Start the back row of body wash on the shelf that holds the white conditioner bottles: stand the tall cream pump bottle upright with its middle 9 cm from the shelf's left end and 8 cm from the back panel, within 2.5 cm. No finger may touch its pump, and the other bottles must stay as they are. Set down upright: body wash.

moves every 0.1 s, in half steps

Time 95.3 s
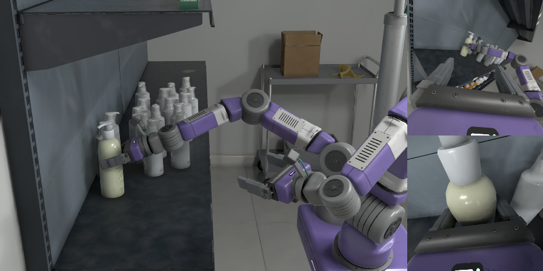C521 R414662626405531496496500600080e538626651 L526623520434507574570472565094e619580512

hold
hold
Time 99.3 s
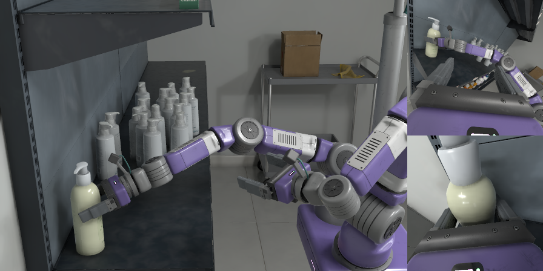C521 R413662542412531463462500592078e527633604 L526623520434507575570472565094e619580512

hold
R500502500
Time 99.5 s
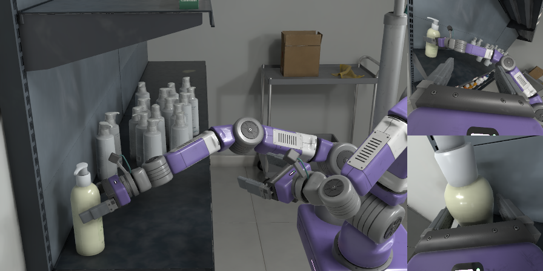C521 R413662542412531464462500592094e527633604 L526623520434507575570472565094e619580512

hold
hold
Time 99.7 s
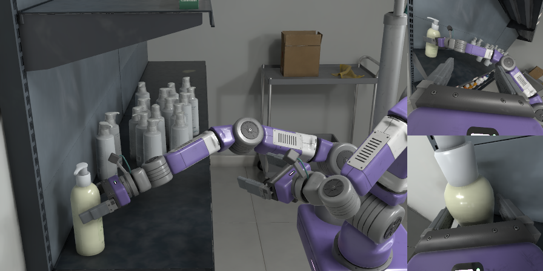C521 R413662542412531464462500592094e527633604 L526623520434507575570472565094e619580512

R507500502
R520496508
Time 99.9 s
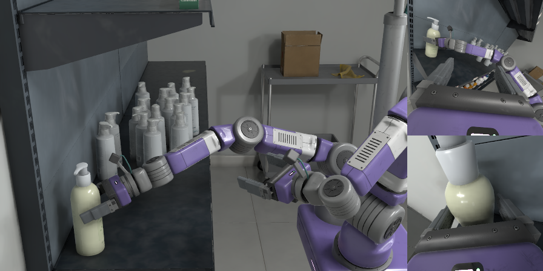C521 R414662543412531464462500592094e527633604 L526623520434507575570472565094e619581512

R535488516
R551482521
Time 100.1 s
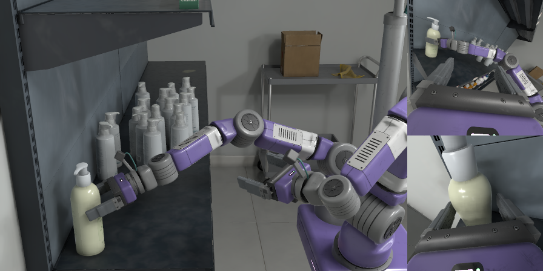C521 R416661544412531464462500592094e528629609 L526623520434507575570472565094e619581512

R568476526
R578472531
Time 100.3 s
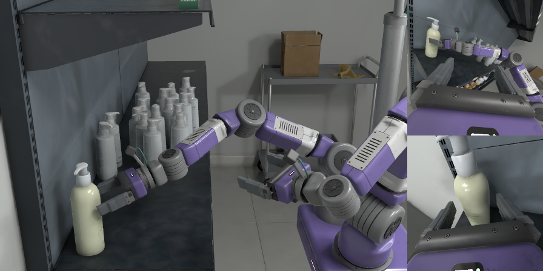C521 R425657547412530464462500592094e530624617 L526623520434507575570472565094e619581512

R578472533e538440563
R571478529
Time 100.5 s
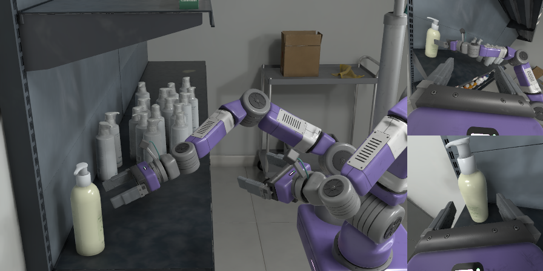C521 R434654551412530463462500592094e534618624 L526623520434507575570472565094e619581512

R558484523
R539488517
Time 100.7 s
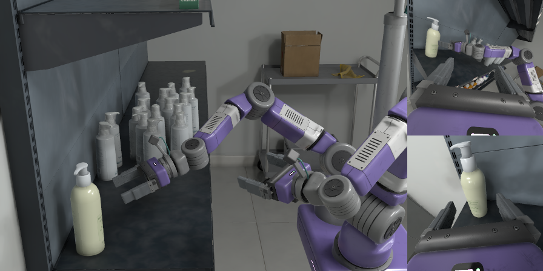C521 R440653553412530463462500592094e537613628 L526623520434507575570472565094e619581512

R522494510
hold
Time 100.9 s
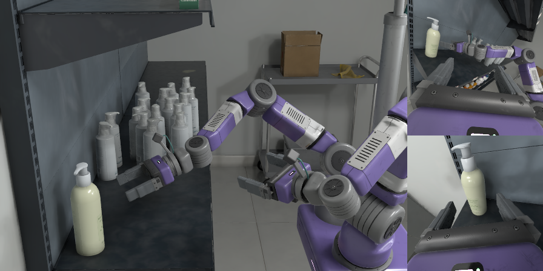C521 R441652554412531464462500592094e539612630 L526623520434507575570472565094e619581512

R502500499
hold
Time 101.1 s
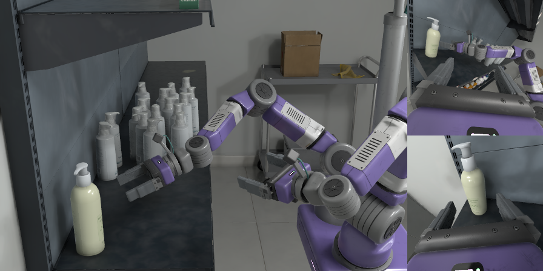C521 R441652554412531464462500592094e539612630 L526623520434507575570472565094e619581512

hold
hold
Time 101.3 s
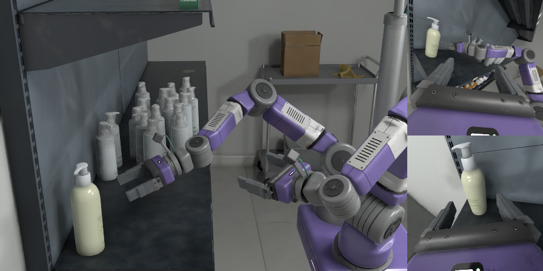C521 R441652554412531464462500592094e539611630 L526623520434507575570472565094e619581512

hold
hold
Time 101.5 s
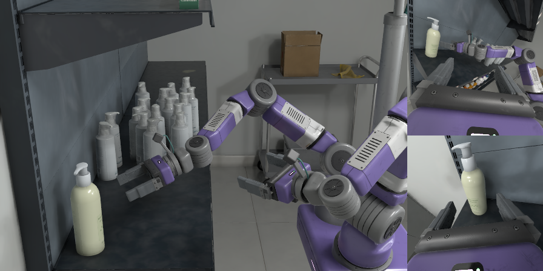C521 R441652554412531464462500592094e539611630 L526623520434507574570472565094e619581512

hold
hold
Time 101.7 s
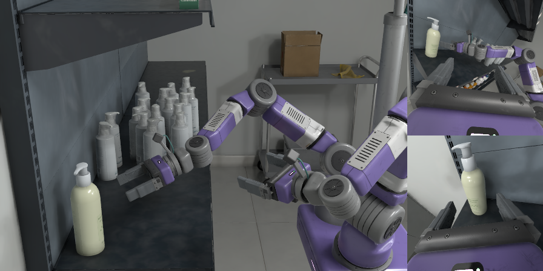C521 R441652554412531464462500592094e539611630 L526623520434507574570472565094e619581512

done
